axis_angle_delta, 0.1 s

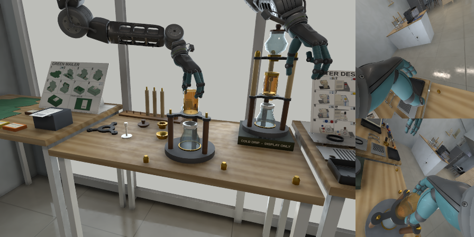R 174 120 982, 3 -2 -100, 100 7 3, 70, tips 15 4 125, 24 89 126, 6 89 126, -10 41 60. L 449 327 1074, 0 -1 -100, -100 1 0, 69, tips 15 -5 125, 24 -89 126, 6 -89 125, -10 -40 66. Base. Camera 859 -290 1146, -84 44 -32, 46 89 1

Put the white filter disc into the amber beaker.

right position: 0.0 0.0 0.4; thumb: 0.0 0.0 0.0; index: 0.0 0.0 0.0; middle: 0.0 0.1 0.0; ring: 0.0 -0.1 0.5
left position: 0.0 0.0 0.0; gripper: 6.9; thumb: 0.0 0.0 0.0; index: 0.0 0.0 0.0; middle: 0.0 -0.1 0.0; ring: 0.0 0.0 0.0
base: 0.0 0.0 0.0
